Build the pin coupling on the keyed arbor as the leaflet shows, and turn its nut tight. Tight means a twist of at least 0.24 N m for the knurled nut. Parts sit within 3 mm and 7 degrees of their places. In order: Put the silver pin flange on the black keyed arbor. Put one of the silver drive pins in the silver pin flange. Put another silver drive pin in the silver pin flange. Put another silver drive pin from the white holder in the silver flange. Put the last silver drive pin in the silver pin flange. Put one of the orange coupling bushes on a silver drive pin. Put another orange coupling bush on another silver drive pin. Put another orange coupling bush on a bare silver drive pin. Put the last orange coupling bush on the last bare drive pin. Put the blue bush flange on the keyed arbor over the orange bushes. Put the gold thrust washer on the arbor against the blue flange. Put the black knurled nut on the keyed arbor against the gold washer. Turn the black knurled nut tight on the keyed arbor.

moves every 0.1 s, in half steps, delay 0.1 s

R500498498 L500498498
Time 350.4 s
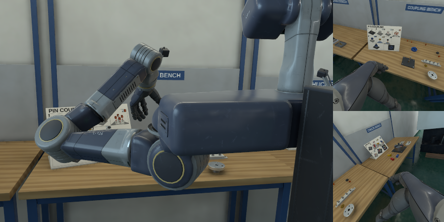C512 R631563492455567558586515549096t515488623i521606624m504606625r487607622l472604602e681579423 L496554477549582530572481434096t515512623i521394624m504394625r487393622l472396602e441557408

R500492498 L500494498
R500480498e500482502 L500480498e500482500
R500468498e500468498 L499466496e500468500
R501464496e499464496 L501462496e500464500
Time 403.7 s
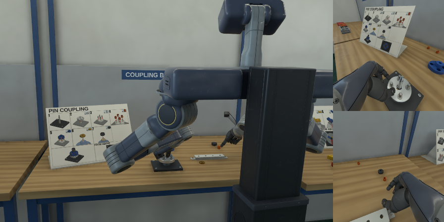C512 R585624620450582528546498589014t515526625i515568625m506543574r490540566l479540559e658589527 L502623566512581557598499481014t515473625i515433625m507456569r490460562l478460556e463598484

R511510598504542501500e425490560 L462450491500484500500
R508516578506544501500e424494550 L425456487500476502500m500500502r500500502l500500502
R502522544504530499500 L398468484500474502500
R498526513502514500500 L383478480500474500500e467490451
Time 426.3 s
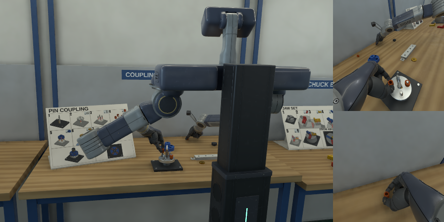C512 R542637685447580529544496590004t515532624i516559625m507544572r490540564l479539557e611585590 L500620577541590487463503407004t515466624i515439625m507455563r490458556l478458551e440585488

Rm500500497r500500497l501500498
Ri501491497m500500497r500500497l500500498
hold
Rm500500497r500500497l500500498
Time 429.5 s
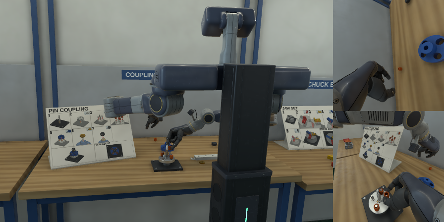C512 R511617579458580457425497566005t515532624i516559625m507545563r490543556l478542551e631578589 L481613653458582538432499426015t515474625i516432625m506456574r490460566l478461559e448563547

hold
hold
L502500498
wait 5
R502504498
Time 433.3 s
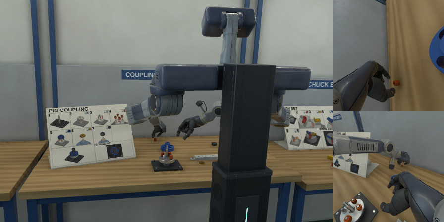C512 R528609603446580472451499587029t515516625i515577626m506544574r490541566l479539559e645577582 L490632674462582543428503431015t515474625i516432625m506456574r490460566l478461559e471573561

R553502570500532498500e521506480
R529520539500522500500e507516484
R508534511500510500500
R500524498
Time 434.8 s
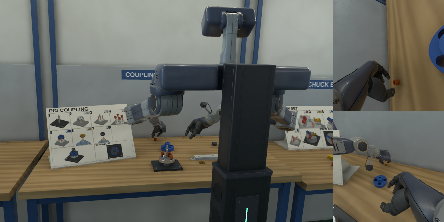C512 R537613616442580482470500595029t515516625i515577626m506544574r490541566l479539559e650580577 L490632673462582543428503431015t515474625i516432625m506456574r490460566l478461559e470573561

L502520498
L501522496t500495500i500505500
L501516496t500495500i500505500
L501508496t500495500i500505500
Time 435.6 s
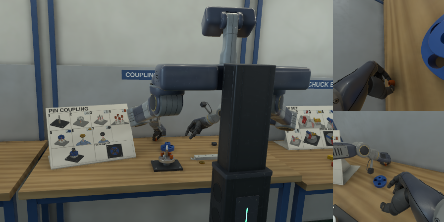C512 R537613616442580482470500595029t515516625i515577626m506544574r490541566l479539559e650580577 L490637674462582543428503431004t515467625i516439625m506456574r490460565l478461559e472576561

L499500496m500500497r500500497
Lm500500497r500500497l501499498
Lm500500497l501499498
Lm500500497r500500497l500499498
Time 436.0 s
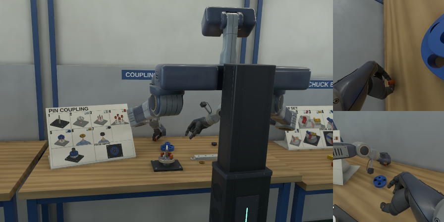C512 R537613616442580482470500595029t515516625i515577626m506544574r490541566l479539559e650580577 L490637674462582543428503431004t515467624i515439625m507456569r490460561l479460556e472576561

L499496496
L499490496m500500497r500499497l500500498
L500478498e494486503
L502464498i501509497m500500497r500499498l500499498e488478502
L501454496e486478500
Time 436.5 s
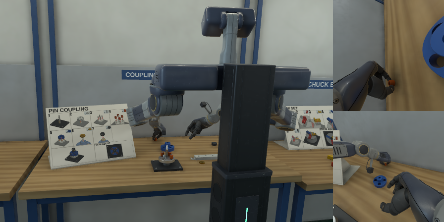C512 R537613616442580482470500595029t515516625i515577626m506544574r490541566l479539559e650580577 L490635674462582543428503431004t515467624i515439625m507456566r490459558l479460553e471575561

L501456496m500499498r500499499l500499499e490482500
L502470498e496486501
hold
R500500498 L499498496i501508498r499499499
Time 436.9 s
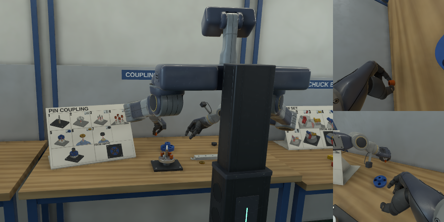C512 R537613616442580482470500595029t515516625i515577626m506544574r490541566l479539559e650580577 L490627673462582543428503431004t515467624i516440625m507455563r490459557l478459552e468570561

hold
B499500500
B490501500
B475502500
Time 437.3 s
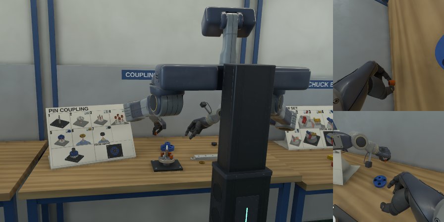C512 R537613616442580482470500595029t515516625i515577626m506544574r490541566l479539559e650580577 L490627673462582543428503431005t515467624i515439626m507455563r490458556l478458551e468570561

B462502500
B457503501
L502490489502500502500 B462503501
B475502500
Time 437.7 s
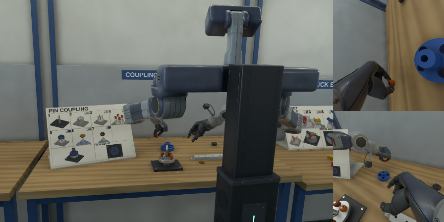C512 R540613601442580482470500595029t515516625i515577626m506544574r490541566l479539559e653580562 L492627659462582543428503431005t515467624i515439626m507455563r490458556l478458551e470570547

hold
hold
hold
hold
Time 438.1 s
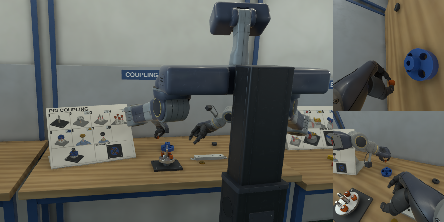C512 R540613595442580482470500595029t515516625i515577626m506544574r490541566l479539559e653580556 L493627653462582543428503431005t515467624i515439626m507455563r490458556l478458551e472570541

hold
hold
hold
hold
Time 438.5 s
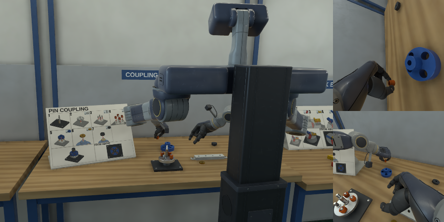C512 R540613595442580482470499595029t515516625i515577626m506544574r490541566l479539559e654580556 L493627653462582543428503431005t515467624i515439626m507455563r490458556l478458551e471570541

hold
hold
L500478488500510500500
L500458476500520500500
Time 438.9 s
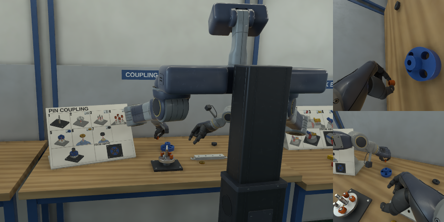C512 R540613596442580482470500595029t515516625i515577626m506544574r490541566l479539559e653580556 L493627653462582543428503431005t515467624i515439626m507455563r490458556l478458551e472570541

L502452443500526500500
L508458407500532500500e421504435
L510464384500532500500e419508421
L511468376500532500500e428508417
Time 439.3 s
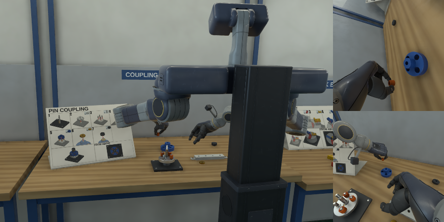C512 R540613596442580482470500595029t515516625i515577626m506544574r490541566l479539559e654580556 L494618642470582550416503445005t515467624i515439626m507455563r490458556l478458551e459570532

L512470372500534498500e438510414
L512470372498538498500e450512413
L512470372498538500500e461512416
L512468374498538500500e469512418
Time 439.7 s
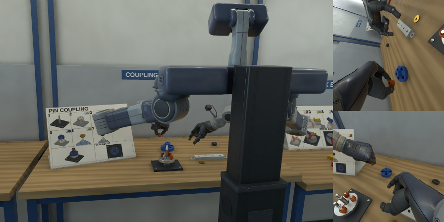C512 R540613596442580482470500595029t515516625i515577626m506544574r490541566l479539559e654580556 L497611615484581556405503469005t515467624i515439626m507455563r490458556l478458551e445572512

L512470374498538498500e478510421
L512470374498538498500e482506422
L512476374498538500500e488510423
L513488376498538500500t502491497r500499500e497516425
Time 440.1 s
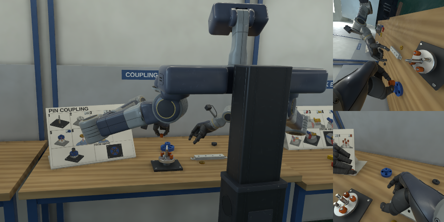C512 R540613596442580482470500595029t515516625i515577626m506544574r490541566l479539559e653580556 L500604588500581558400503496005t515467624i515439626m507455563r490458556l478458551e439574493

L510524405498542498500e507528446
L505564438498544498500e517536479
L501568471498534500500
L501550492498522500500
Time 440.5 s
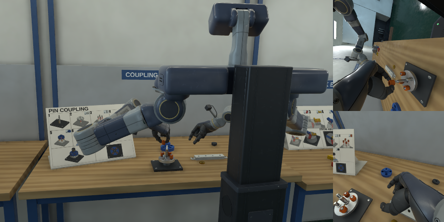C512 R540613595442580482470500595029t515516625i515577626m506544574r490541566l479539559e653580557 L502609567518581556404503527004t516466624i515439626m507455563r490457556l478458551e440580480

L502530498
L502514498
L499504496
L500502498
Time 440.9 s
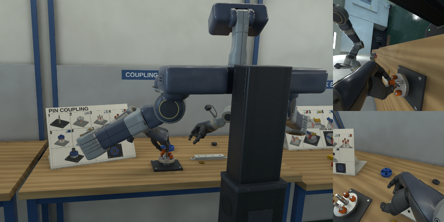C512 R540613596442580482470500595029t515516625i515577626m506544574r490541566l479539559e653580557 L503617566523581553407503536004t516466624i515439626m507455563r490457556l478458551e441583481

Lt500494499
Lt500496499i501505498m500501501r500500501
Lm500501502r500501502l501501501
Lm500501503r500501502l501501502
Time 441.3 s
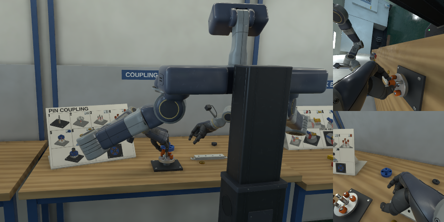C512 R540613596442580482470500595029t515516625i515577626m506544574r490541566l479539559e653580557 L502617566523582553407503536005t516467624i516440625m507455563r490457556l478458551e442584481

Lr500501502
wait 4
L502500500
hold
hold
hold
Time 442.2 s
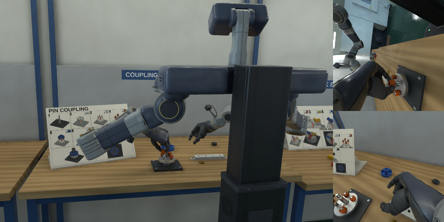C512 R540613596442580482470500595029t515516625i515577626m506544574r490541566l479539559e653580557 L502617567523582553407503536004t516467624i516439625m507456566r490458559l479459553e442584481

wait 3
L502502498500500502500
L504504499498500502500
L504506499
L502506500
L502508498
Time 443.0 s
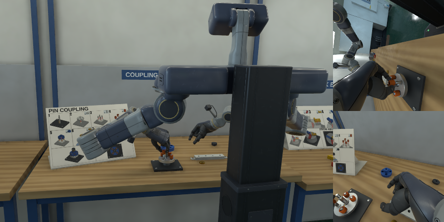C512 R540613596442580482470500595029t515516625i515577626m506544574r490541566l479539559e653580557 L503619567522582552407503536004t516467624i516439625m507456566r490458559l479459553e442584482

L502508498
L502506498
L502506498
hold
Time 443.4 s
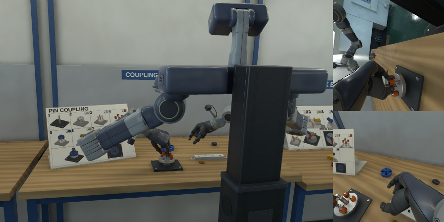C512 R540613596442580482470500595029t515516625i515577626m506544574r490541566l479539559e653580557 L503620567522582552407503536004t516467624i516439625m507456566r490458559l479459553e442584481

L500500498
hold
hold
R481502522500516500500 L502508498t499496499i500504499m500500501
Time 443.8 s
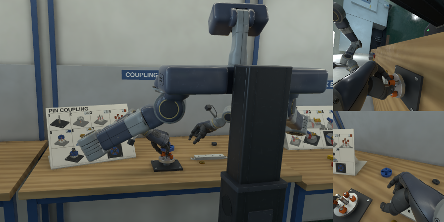C512 R540613596442580482470500595029t515516625i515577626m506544574r490541566l479539559e653580557 L503621567522582552407503536004t516467624i516439625m507456566r490458559l479459553e442585481

R460508548502534498500 L502516498t500499500i500501500e500500502
R438512572502548498500 L500518500t500501500i500499500m500500499
R422514589502560498500e368526548 L498514498t501502500i500498500m500500499
R416516596503566495500e349504551 L500506498t501503500i500497500
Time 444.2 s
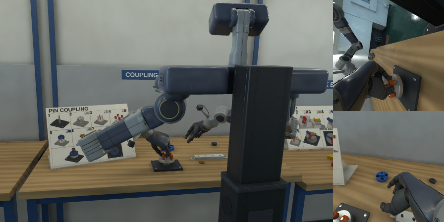C512 R532615606441580495491500600029t515516625i515577626m506544574r490541566l479539559e641586561 L503624567522582552407502536006t515468625i515438625m507456566r490458559l479459553e442585481

R416514596505566495500e337488541 Lt500504500i500496500
R424516585504560497500e344480524 L502494498t500505500i500496500m500500502r500500502l500501502
R434518573504552499500e355472509 L502492498t499503500m499499504l500501504
R456522550504536499500 L504478497498498500500m499500504r500500502l500501504
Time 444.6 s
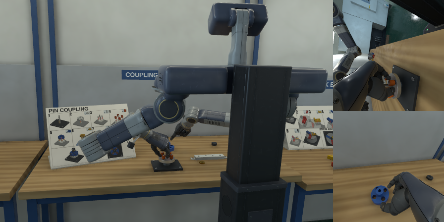C512 R515619628447582522537498593029t515516625i515577626m506544574r490541566l479539559e608584570 L503624567522582552407503536012t516472624i516434625m507456566r490459560l479460554e443585481

R483528521504518499500 L504458497496494501500m500499504r500500502l500500504
R501528504502506500500 L504430501488486502500m500500502r500500502l500500502
R504518499 L503402504476472500500i499500500m500500502r500500502e473434533
R502508500 L481410522465460500500m500500502r500500502l501500501e471416544
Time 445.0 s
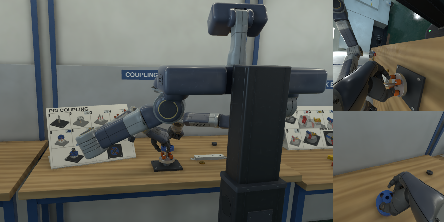C512 R509625635453582532552496586029t515516625i515577626m506544574r490541566l479539559e593583569 L502615567519585550405504530015t515474625i516432625m506455571r490459563l478461559e440581483

L448444550458450501500m500500502
L421478571457448499500r500501501
L410502579462452501500m500501501r500501501e503458562
L414520574464456502500m500501501e509466563
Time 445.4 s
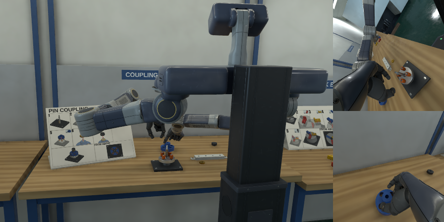C512 R509626635453582532552496585029t515516625i515577626m506544574r490541566l479539559e593583569 L492603576505596526400507494015t515474625i515432625m506456573r490459565l479461560e436566493

L424528564466458502500r500500501e515476564
L449536544474468503500r500500501e515488548
L479542518486482502500
L498532500
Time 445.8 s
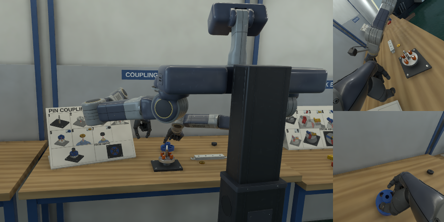C512 R509626635453582532552496585029t515516625i515577626m506544574r490541566l479539559e593583569 L475609589501600502407501464014t515474625i515432625m506457574r490459566l479461560e439560506

L501514496
L502502498
L504500497500500500500
hold
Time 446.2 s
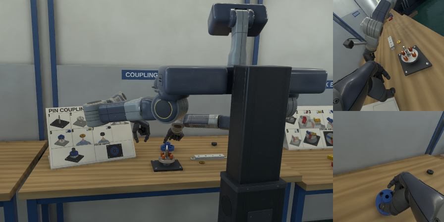C512 R509626635453582532552496585029t515516625i515577626m506544574r490541566l479539559e593583569 L474613589500600500408500461014t515474625i515432625m506457574r490460566l479461560e439562506

hold
hold
R504498499 L504498499
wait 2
R504502497t500501500i500498500
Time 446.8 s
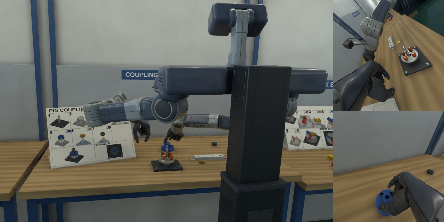C512 R509626635453582532552496585029t515516625i515577626m506544574r490541566l479539559e593583569 L475613589500600500408500461014t515474625i515432625m506457574r490460566l479461560e439562506

R505510495t500506500i500494500
R505520495
R506522497t500505500i500494500
R504518497t500505500i500494500
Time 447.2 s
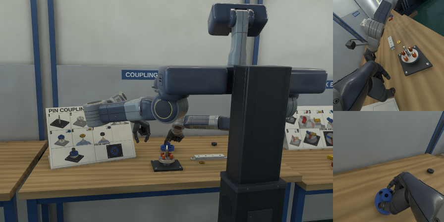C512 R509629635453582532552496585022t515521625i515572626m506544574r490541566l479539559e593584568 L475613589500600500408500461014t515474625i515432625m506457574r490460566l479461560e439562506

R502510498t500505500i500493500
Rt500501499i500498499
Rt500507498i500492498r500500499
Rt501513497i502486496m500500497r500500497l500500497 L502498498
Rt501518496i502482495
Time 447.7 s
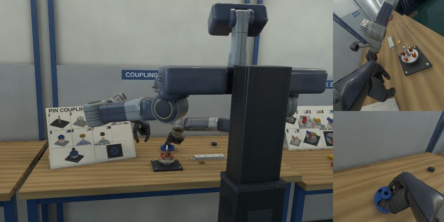C512 R509632635453582532552496585017t515524624i515568626m506544574r490541566l479539559e593585568 L475613589500600500408500461014t515474625i515432625m506457574r490460566l479461560e439562506

Rm500500497r500500497
R504496497i502482495m500500497r500500497l501501498
R503474495500496502500m500500497l501501498
R503450485500492502500m500500497r500500497l501501498e519484513
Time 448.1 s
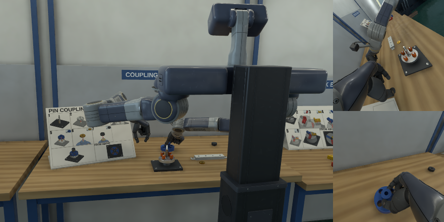C512 R509631635453582532552496585015t515525624i515567625m506544570r490540562l479540556e593585568 L474613589500600500408500461014t515474625i515432625m506457574r490460566l479461560e439562506

R501432451500488500500m500500497l500500498
R500426411500486500500m500500497r500501497l500500498
R500426388500484500500e529502505
R500428384500484500500m500500497r500501498l500501498e519496505
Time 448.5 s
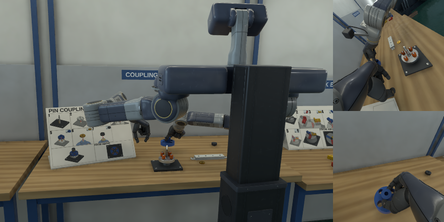C512 R509619624450582528545497589016t515525624i515567626m506544566r490541559l479540553e600584569 L475613589500600500408500461014t515474625i515432625m506457574r490460566l479461560e439562506

R499432382500484500500e507494505
R499432382500484500500e499492504
R499432382500482500500m500501499r499501499e487488504
R499436382500482500500e476486504
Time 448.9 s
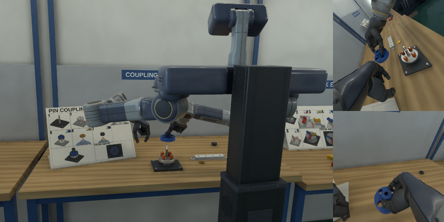C512 R509604599447582522534496594016t515525624i515567626m506544563r490542557l478541551e602583570 L474613589500600500408500461014t515474625i515432625m506457574r490460566l479461560e439562506

R499460391500482500500e478496500
R497488405498480500500e487506494
R500516443498484500500e503514493
R502530479500490500500e515516493
